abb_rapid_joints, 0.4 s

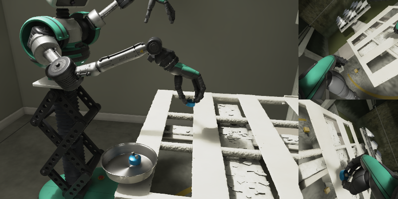R joints 64 46 -35 69 57 -68 -29, 658 -401 106, 20 -29 -94, 87 49 4, 25, tips 15 28 124, 22 70 126, 4 65 125, -12 62 122, -27 64 109. L joints 128 16 -90 80 89 -89 65, 496 -28 335, 0 0 -100, -100 0 0, 96, tips 15 12 123, 21 -106 124, 4 -106 125, -13 -107 122, -28 -104 102. Torso joints 341. Camera 655 -1212 431, -16 91 -38, 99 17 0
T_ROB_R: MoveAbsJ [64.1,46.1,-35.2,68.6,56.7,-67.9,-28.9], vmax, fine, tool0;
T_ROB_R: g_MoveTo 24.6;
T_ROB_R: Set_thumb [15.2,28.1,123.9];
T_ROB_R: Set_index [21.7,70.5,125.6];
T_ROB_R: Set_middle [4.3,64.8,124.6];
T_ROB_R: Set_ring [-12.4,62.1,122.0];
T_ROB_R: Set_little [-27.4,64.2,108.8];
T_ROB_L: MoveAbsJ [128.2,15.6,-90.2,80.3,89.0,-89.3,64.7], vmax, fine, tool0;
T_ROB_L: g_MoveTo 96.0;
T_ROB_L: Set_thumb [15.0,11.9,123.1];
T_ROB_L: Set_index [21.1,-105.6,124.2];
T_ROB_L: Set_middle [4.0,-106.2,125.3];
T_ROB_L: Set_ring [-12.6,-106.9,121.5];
T_ROB_L: Set_little [-28.2,-104.4,102.2];
Set_torso [341.0];

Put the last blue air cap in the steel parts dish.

T_ROB_R: MoveAbsJ [59.1,57.4,-31.7,68.9,66.1,-66.3,-35.5], vmax, fine, tool0;
T_ROB_R: g_MoveTo 9.0;
T_ROB_R: Set_thumb [17.2,44.1,119.9];
T_ROB_R: Set_index [20.8,55.6,121.9];
T_ROB_R: Set_middle [4.4,62.6,123.9];
T_ROB_R: Set_ring [-12.4,62.0,122.0];
T_ROB_R: Set_little [-27.4,63.2,108.8];
